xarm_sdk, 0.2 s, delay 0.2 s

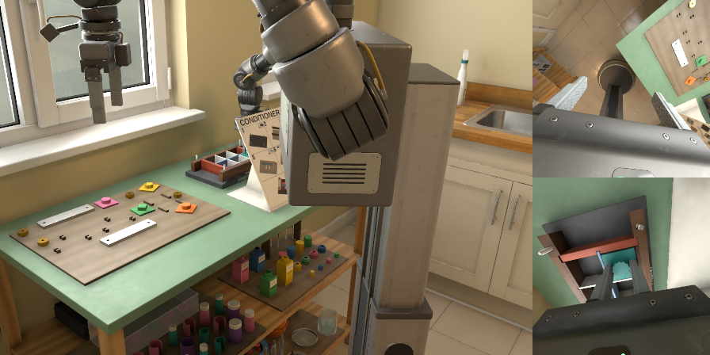R 203 -809 72, 0 0 -100, -76 65 0, 28. L 456 35 452, 0 0 -100, 0 -100 0, 110. Base. Camera 195 936 693, -3 -92 -38, -100 2 2
right.set_servo_cartesian([203.1, -808.8, 71.8, 180.0, 0.1, -130.4])
right.set_gripper_position(219)
left.set_servo_cartesian([455.6, 34.6, 451.5, -180.0, 0.0, 0.0])
left.set_gripper_position(850)
base.move(0.0, 0.0, 0.0)

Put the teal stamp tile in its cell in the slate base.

right.set_servo_cartesian([202.3, -808.3, 67.5, 180.0, 0.1, -130.4])
right.set_gripper_position(4)
left.set_servo_cartesian([455.8, 34.7, 451.5, -180.0, 0.0, 0.0])
